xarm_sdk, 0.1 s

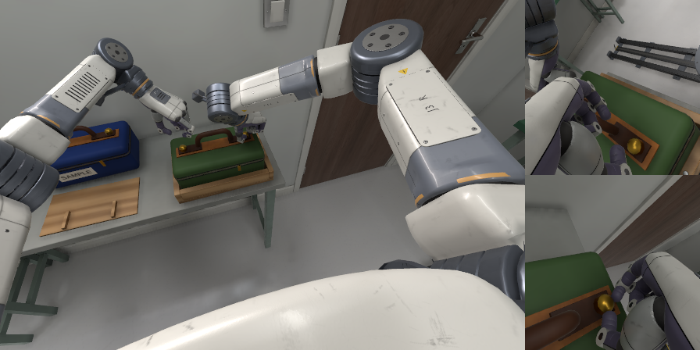R 622 -133 143, 0 0 -100, 63 -77 0, 6, tips 18 32 106, 18 61 108, 7 45 63, -10 43 56, -22 42 50. L 626 72 202, 0 -1 -100, 51 86 -1, 20, tips 17 -22 106, 17 -71 108, 6 -44 74, -10 -40 66, -22 -39 59. Base. Camera 118 -23 633, 56 -18 -81, -30 -95 0
right.set_servo_cartesian([622.4, -132.6, 142.5, 179.9, 0.0, 39.4])
right.set_gripper_position(51)
right.move_thumb(18.4, 31.8, 106.0)
right.move_index(18.0, 60.6, 107.8)
right.move_middle(6.7, 44.6, 62.8)
right.move_ring(-10.0, 43.3, 55.9)
right.move_little(-22.0, 42.0, 50.4)
left.set_servo_cartesian([626.1, 71.5, 202.0, -179.7, 0.1, 149.5])
left.set_gripper_position(176)
left.move_thumb(17.2, -22.4, 106.1)
left.move_index(17.1, -70.9, 107.7)
left.move_middle(6.2, -43.7, 74.2)
left.move_ring(-9.9, -40.3, 65.7)
left.move_little(-21.6, -39.2, 59.2)
base.move(0.0, 0.0, 0.0)

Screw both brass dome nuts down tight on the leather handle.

right.set_servo_cartesian([623.5, -131.6, 142.0, 180.1, 0.0, 39.6])
right.set_gripper_position(0)
right.move_thumb(21.5, 44.9, 98.7)
right.move_index(21.2, 45.5, 99.1)
right.move_middle(6.7, 44.7, 62.8)
right.move_ring(-10.1, 43.5, 55.9)
right.move_little(-21.3, 41.2, 51.0)
left.set_servo_cartesian([627.2, 72.5, 201.0, -179.6, 0.0, 149.5])
left.set_gripper_position(179)
left.move_thumb(17.3, -22.1, 106.1)
left.move_index(17.1, -71.0, 107.8)
left.move_middle(6.2, -43.6, 74.6)
left.move_ring(-9.8, -40.0, 66.1)
left.move_little(-21.1, -38.4, 59.4)
base.move(0.0, -0.1, 0.0)
